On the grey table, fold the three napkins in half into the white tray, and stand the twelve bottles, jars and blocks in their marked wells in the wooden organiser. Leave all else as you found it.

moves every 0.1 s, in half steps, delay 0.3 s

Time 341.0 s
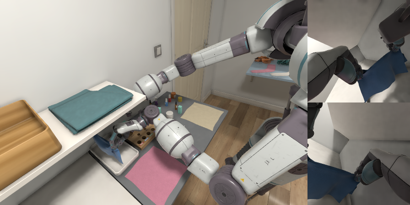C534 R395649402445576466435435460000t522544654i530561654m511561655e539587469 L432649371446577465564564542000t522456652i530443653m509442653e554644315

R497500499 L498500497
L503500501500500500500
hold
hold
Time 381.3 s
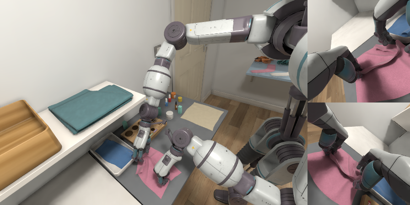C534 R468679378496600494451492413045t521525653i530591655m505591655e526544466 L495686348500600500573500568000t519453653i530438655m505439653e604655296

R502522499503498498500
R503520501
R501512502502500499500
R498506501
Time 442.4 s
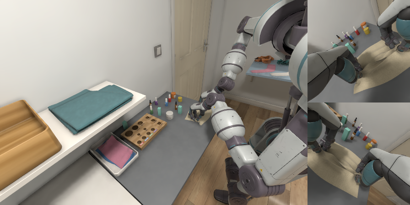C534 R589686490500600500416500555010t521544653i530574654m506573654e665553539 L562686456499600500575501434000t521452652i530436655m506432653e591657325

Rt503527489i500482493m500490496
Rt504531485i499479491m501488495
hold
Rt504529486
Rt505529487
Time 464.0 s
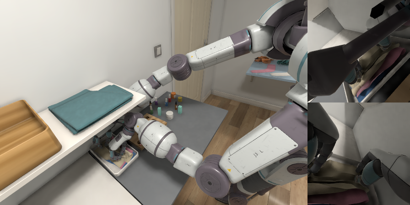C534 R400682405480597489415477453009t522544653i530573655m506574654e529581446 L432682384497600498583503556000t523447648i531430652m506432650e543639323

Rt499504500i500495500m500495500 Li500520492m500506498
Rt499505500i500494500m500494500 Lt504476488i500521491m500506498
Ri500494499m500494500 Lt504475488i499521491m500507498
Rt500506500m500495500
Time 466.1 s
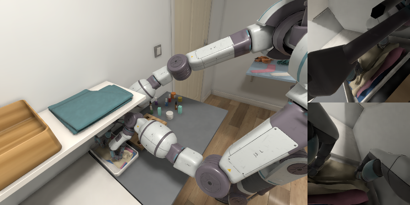C534 R400682405480597489415477453000t520554653i531563655m507560653e529581446 L432682384497600498583503556000t518440649i529436654m505435653e543639323

hold
R500496500 L500496500
R503490501 L500490500499502503500
R503482501499500503500 L501482502497502507500
R503474501 L504476502495502508500
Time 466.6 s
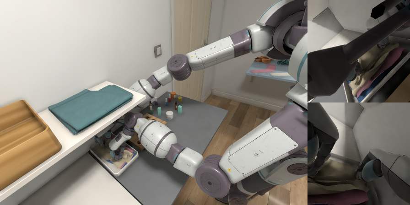C534 R401682405480597489415477453000t520554653i531563655m507560653e528580446 L432682384497600498583503556000t518440649i531438653m505436653e543639323

R504476500498500504500 L504476502495502508500
R504482502 L502480499496500505500
R503492501 L502492499
Rt501498500i499502500m499504501
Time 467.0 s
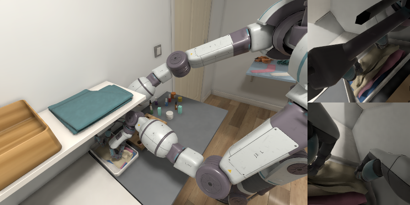C534 R401678405479597489415476453000t520554653i531563655m507560653e528575452 L433678384493600496583508555000t518440649i531438653m505436653e543639322

hold
hold
Rt501505498i499496498m500501500 Lt507480491i498517492m502509496
Rt502507497i499494497m500498499 Lt505487494i499512495m501506498
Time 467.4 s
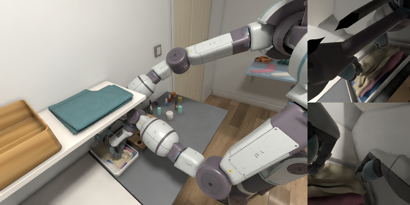C534 R401676405478597488415475454000t520552653i531564655m506562654e528574453 L433676384492599494583510555000t518440649i531438653m505436653e543639322

Rt502506498i500495498 Lt505494497i501508497m500503499
Rt501504499i500497499m500499500 Lt504500499i503504499m500502499
R500500500t501502499i500498499 L500500500t501508502i500498501m500499501
R500496500i500499499 L500498500t501509502i500497501m500498501
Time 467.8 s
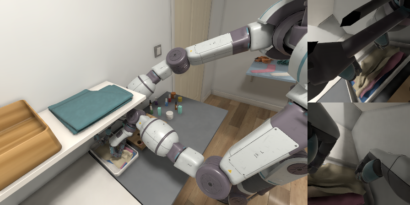C534 R401676406478597488415475454000t520552653i530565654m506563654e528574453 L433676384492599494583510555000t518440649i531437654m505435654e543639322

Rt501502499i500499500e495490510 L498496501i500497501
R498496501i500498500e489488516
Re484486524 L500500500t501500500i500501500e495520496
Re480480529 Lt503485495i499511496m501506497e492524495
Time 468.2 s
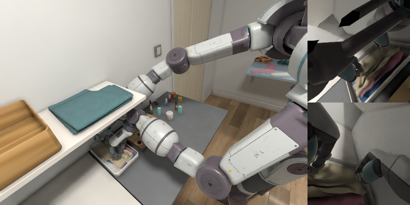C534 R401676405478597488415475454000t520552652i530565654m506563654e528573454 L433676384492599494583510555000t518446650i532435655m504434655e543639322

Re477474528 Lt505471488i498519491m501510495e489526497
Re476476526 Lt505470485i498521489m501511494e490530499
Re476476526 Lt503481491i496512494m501507497e487532498
Re478478525 Lt502493497i498504498m501504498e487534498
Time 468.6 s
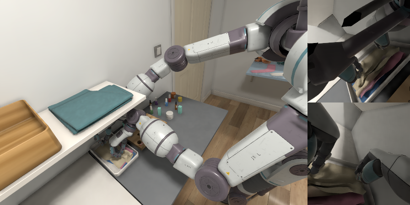C534 R401676405478597488415475454000t520551652i531565655m506563654e524570459 L433676384492600495583510555000t520445650i533437654m505436654e542644321

Re479478523 Lt503500500i502501500m502503499e487536501
Re480482517 Lt500508502i499496502m501500500e487536501
R498498501e482484516 Lt499514504i500492504m501498501e487534501
Re484486512 Lt499513503e487532501
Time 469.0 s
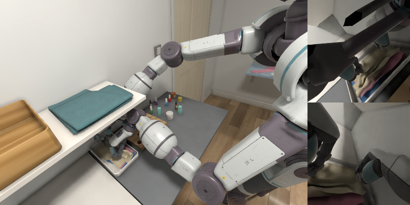C534 R401676405478597488415474454000t520551652i531565655m506563654e519566464 L433676384492600495583510555000t519436647i533442652m504435654e539651321

R501500502e487490510 L500500500t498512503i502493503m500498501e488530500
Re489490509 L500502500t498512503e489526502
R500500500e491494505 Li502493502e492522503
Re492498503 Lt497512503i502492502e494518501
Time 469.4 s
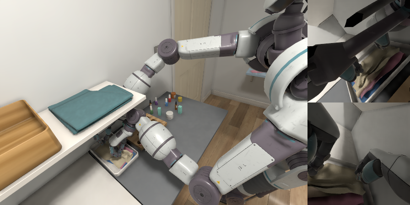C534 R401676405478597488415475454000t520551652i531565655m506563654e516563467 L433676384491599495583510555000t519439646i532440654m505435654e537658321

R500504500
Re497500502 L500504500t501493498i500503499m500503499e497510499
L500502500t504478492i499512494m501508496
Lt502512502i499495501m500501500
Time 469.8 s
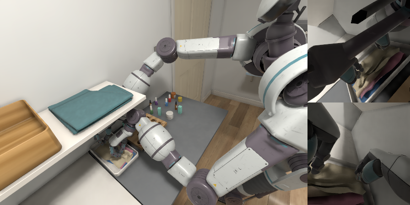C534 R401676405477597488415474453000t520551652i531565655m506563654e514562468 L433676384492599495583510555000t517450649i534436655m504433655e535662322

Lt501513504
Lt501510504
Lt501504502i500493502m501500500
Lt501500501i501489502m501493500
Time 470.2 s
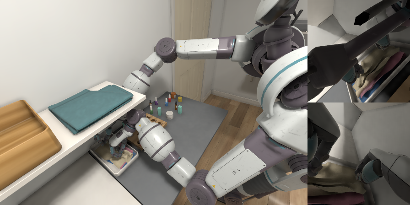C534 R401676406477597488415474453000t520551652i531565655m506563654e514562468 L432676384491599495583510555000t517450649i533442653m504435654e535662322

Rt501500500i500501500m500502500 Lt502499500i500489501
R499502498501498497500t501498500i500502500m500503500 L499502498502500499500t502499501m500495500
R498502497502496496500t501493500i500507500m500507500 L498504497502500496500t501502500i499492499m500496500
R500502496502496496500t501496500i500503500m500503500 L497504495502500496500t501501500i499496499m500498500
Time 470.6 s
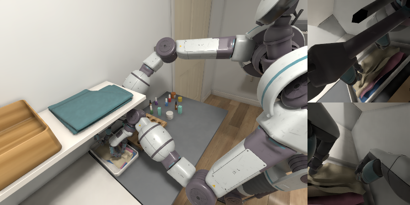C534 R401676406478597488415475453000t520551652i531565655m506563654e514562468 L433676384492599494583510555003t519457652i532435656m505432654e535663322

R498504497502496496500t500495501i500505500m500505501 L495502496502500496500t501504500i499495499m500495500
R498504497502496496500 L495502496502500496500t501502501i499498500m500498500
R498504497502494496500t500494500i500506500m500506500 L495502496502500496500t501505501i499496500m501495500
R498502497502494496500t501499500i499501500m500502500 L496504493502500496500t501502501m501498500
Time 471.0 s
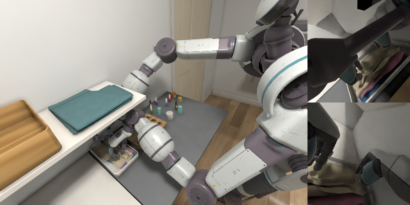C534 R401677405480597489416477451002t521546653i531570655m506568654e513562467 L432677383494600496583508555011t520458652i531426655m505427655e534662322

R498502497502496496500t501497500i499503500m500504500 L497504495502500496500t501505500i500495500m500495500
R500502496502496496500i499501500m500502500 L497502495502500496500t500501500i500499500m500499500
R496500493t500495500i500505500m500505500 L495502496t500504500i500497500m500496500
R494500494501498497500t500493500i500507500m500507500 L494504494501500497500t500506500i500494500m500494500
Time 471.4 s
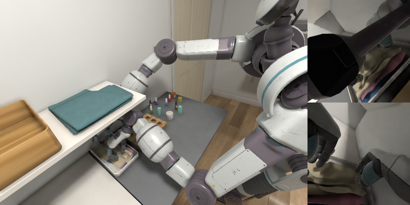C534 R401677405483598490417480448011t521542653i530574655m506573655e513564465 L431677382496600498583504555019t521462653i530422655m506422655e534662322

Rt500490500i500510500m500510500 Lt500509500i500491500m500491500
Rt500489500i500510500m500511500 Lt500511500i500489500m500490500
Rt500489500i500511500m500511500 Lm500492500
Rt500492500m500508500
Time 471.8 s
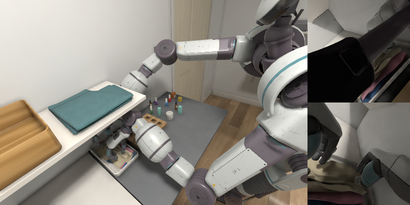C534 R402678405486599490418483446023t521536653i530580655m506580654e513564465 L431677382498600499583502555031t521467653i530416655m506416655e533662322

hold
hold
L495508496
L494512494
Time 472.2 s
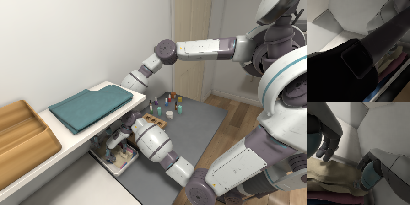C534 R402678405486599490418483446048t521524653i530592655m505593655e513564465 L431677382498600499583502555049t521476653i530407655m506407655e533662322

L493512493
L493510493
hold
hold
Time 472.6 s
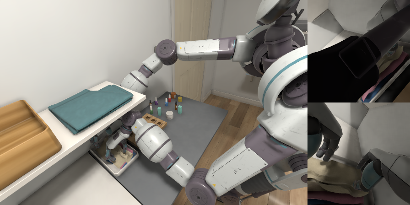C534 R402678405486599490418483446049t521523653i530593655m505593655e513564464 L431678382498600498583502555049t521477653i530407655m506407655e534662322

R489496493501500502500
R492496495497500507500
R496494498492502514500
R507498507490504518500
R515496512488504519500
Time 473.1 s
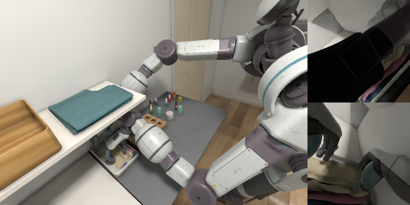C534 R402678405485598490418482446049t521523653i530593655m505593655e513564466 L431678381498600498583502555050t521477653i530407655m506407655e534662322

R513490513487504520500
R511494510487504517500
R507498507488502515500
R503496505491502512500
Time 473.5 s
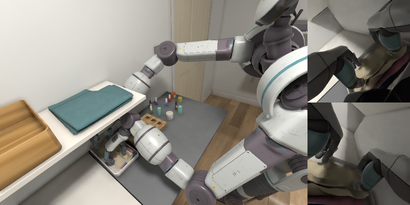C534 R402676405473595484420468449050t521523653i530593655m505594655e518571478 L430678380499600499583502555050t521477653i530407655m506407655e534662322

R505500504495502508500
hold
hold
hold
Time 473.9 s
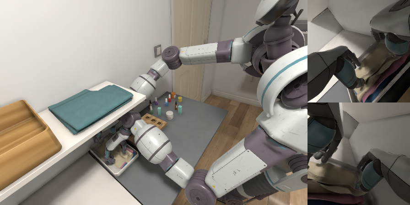C534 R403675407463590478422457454050t521523653i530593655m505594655e524580486 L430679381499600499583502555050t521477653i530407655m506407655e534662322

hold
Re505512504
hold
Re509520506
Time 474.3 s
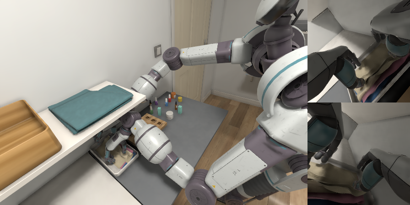C534 R403675407462590478422456454050t521523653i530593655m505593655e525581487 L430678381499600499583502555050t521477653i530407655m506407655e534662322

hold
Re509520506
hold
R500500500e509518506
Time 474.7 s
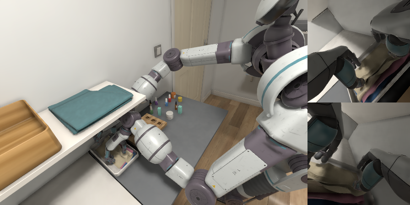C534 R403675407462590478422456454050t521523653i530593655m505593655e526583487 L430678381499600499583502555050t521477653i530407655m506407655e534662322

Re509518506
hold
Re508516505
hold
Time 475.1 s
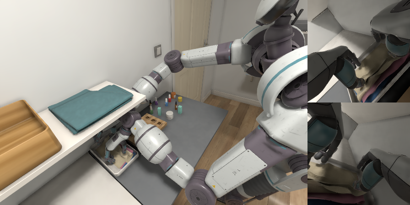C534 R403675407462590478422456454050t521523653i530593655m505594655e527588489 L430678381499600499583502555050t521477653i530407655m506407655e534662322

Re509520504
Re509522504
Re509524504
Re509522504
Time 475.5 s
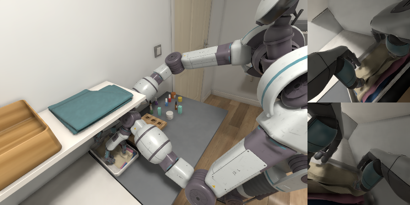C534 R403675407462590478422456454050t521523653i530593655m505593655e529591489 L430678381499600499583502555050t521477653i530407655m506407655e534662322

Re511524503
Re511526503
R500500500e513530502
Re514536500
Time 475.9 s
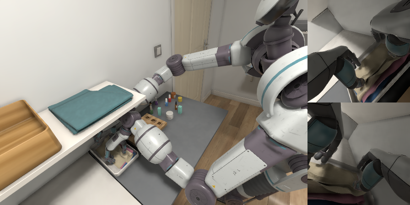C534 R403675407463590478422457454050t521523653i530593655m505593655e531595490 L430678381499600499583502555050t521477653i530407655m506407655e534662322

Re518540498
R499500498e520548497
Re522554494
Re527562490
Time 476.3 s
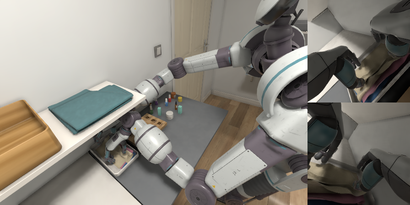C534 R403675407463590478422457454050t521523653i530593655m505593655e534602490 L430678381499600499583502555050t521477653i530407655m506407655e534662322

Re530568484 L498498501
R502500499e530574477
Re530572472
Re520548478
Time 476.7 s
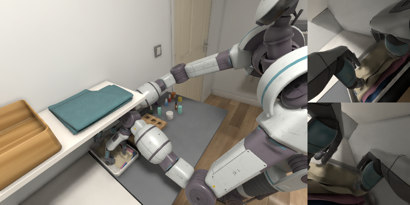C534 R403675407463590478422457454050t521523653i530593655m505594655e539614488 L430678381499600499583502555050t521477653i530407655m506407655e534662322

hold
hold
hold
R496502498502498496500t500499500i500501500 Lt500501500i500499500
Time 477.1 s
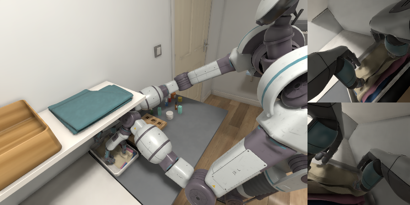C534 R403675407463590478422457454050t521523653i530593655m505594655e543624484 L430678381499600499583502555050t521477653i530407655m506407655e534662322

R495502496505498490500 L499500498
R493502493509500485500t500498500i500502500m500501500 L498500497502500499500t500502500i500498500m500498500
R491506489512500481500i500501500 L500502496i500499500m500499500
R490508487512500478500t500498500i500502500m500502500 L500504496502500499500t500502500i500498500m500498500
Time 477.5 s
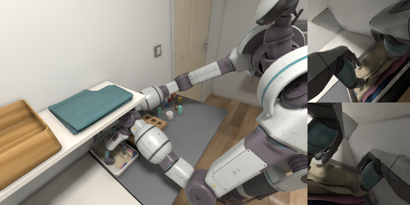C534 R403675407464591479422458453050t521523653i530593655m505594655e541622483 L430678381499600499583502555050t521477653i530407655m506407655e534662322

R489510490514500477500i500501500 L500504496502500499500i500499500
R491514489514500477500t500498500i500502500m500502500 L498504497t500502500i500498500m500498500
R492516491514500477500 L498506497501500497500
R491518489514500477500 L501514497501500497500
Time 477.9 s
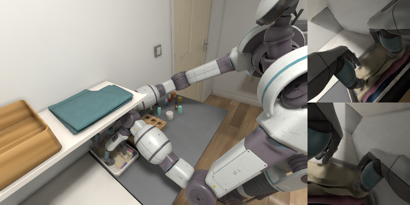C534 R402677405478597486417474451054t521521653i530595655m505595655e533616477 L430679380499600500583501555054t521479653i530405655m506405655e534662321

R492518491514500477500 L500520496501500497500
R495518491512500481500 L498518497
R495512496507500489500 L499512498
R497506499504500495500 L500506500
